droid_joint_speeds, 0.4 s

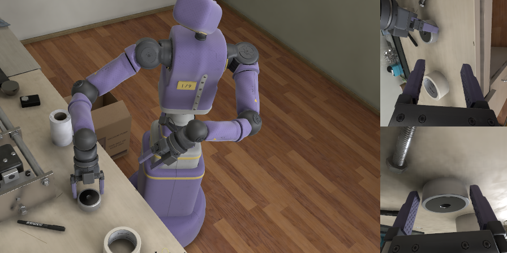R joints 34 58 -20 88 61 -79 -1, 420 -340 26, 32 6 -94, -18 98 0, 68. L joints 73 4 -66 84 72 -63 78, 390 -167 126, 8 -71 -70, -12 69 -71, 48. Torso joints 269. Camera 1186 -302 1063, -70 21 -69, 13 98 16

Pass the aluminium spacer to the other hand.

[0.19, -0.17, -0.11, -0.25, -0.10, 0.01, -0.10, 0.00, 0.00, 0.00, 0.00, 0.00, 0.00, 0.00, 0.00, 0.29, 0.000]
